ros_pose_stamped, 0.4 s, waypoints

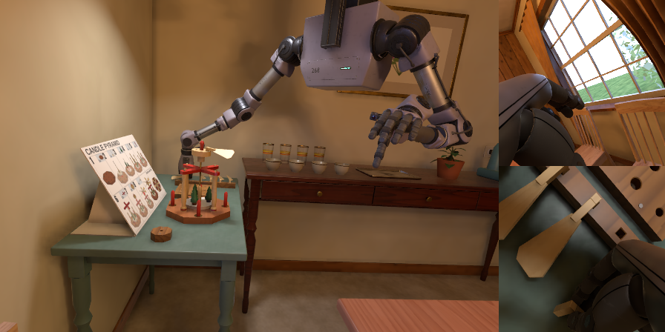R 231 -712 29, -32 -60 -73, 37 63 -68, 4, tips 15 37 124, 21 56 126, 5 57 125, -11 40 62, -27 37 56. L 389 334 342, 61 -1 -79, -77 -26 -59, 96, tips 15 12 123, 26 -105 124, 5 -106 125, -16 -106 122, -40 -102 103. Base. Camera 988 574 406, -67 -71 -20, -74 67 7
right_pose: {position: {x: 0.2310, y: -0.7117, z: 0.0291}, orientation: {x: -0.237, y: -0.899, z: 0.358, w: 0.085}}
right_gripper: {position: 0.0042}
right_thumb: {thumb_x: 0.0149, thumb_y: 0.0373, thumb_z: 0.1242}
right_index: {index_x: 0.0212, index_y: 0.0563, index_z: 0.1260}
right_middle: {middle_x: 0.0050, middle_y: 0.0568, middle_z: 0.1253}
right_ring: {ring_x: -0.0114, ring_y: 0.0402, ring_z: 0.0620}
right_little: {little_x: -0.0270, little_y: 0.0373, little_z: 0.0565}
left_pose: {position: {x: 0.3886, y: 0.3336, z: 0.3421}, orientation: {x: -0.750, y: 0.578, z: -0.259, w: 0.191}}
left_gripper: {position: 0.0960}
left_thumb: {thumb_x: 0.0150, thumb_y: 0.0120, thumb_z: 0.1231}
left_index: {index_x: 0.0259, index_y: -0.1054, index_z: 0.1244}
left_middle: {middle_x: 0.0050, middle_y: -0.1062, middle_z: 0.1253}
left_ring: {ring_x: -0.0161, ring_y: -0.1063, ring_z: 0.1217}
left_little: {little_x: -0.0397, little_y: -0.1020, little_z: 0.1032}
base: {forward: 0.0000, left: 0.0000, turn_left: 0.000}

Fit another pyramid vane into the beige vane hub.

right_pose: {position: {x: 0.2575, y: -0.6705, z: 0.0766}, orientation: {x: -0.217, y: -0.918, z: 0.328, w: 0.056}}
right_gripper: {position: 0.0000}
right_thumb: {thumb_x: 0.0169, thumb_y: 0.0503, thumb_z: 0.1192}
right_index: {index_x: 0.0202, index_y: 0.0473, index_z: 0.1220}
right_middle: {middle_x: 0.0050, middle_y: 0.0497, middle_z: 0.1222}
right_ring: {ring_x: -0.0114, ring_y: 0.0412, ring_z: 0.0575}
right_little: {little_x: -0.0270, little_y: 0.0373, little_z: 0.0541}
left_pose: {position: {x: 0.3883, y: 0.3334, z: 0.3419}, orientation: {x: -0.750, y: 0.578, z: -0.259, w: 0.191}}
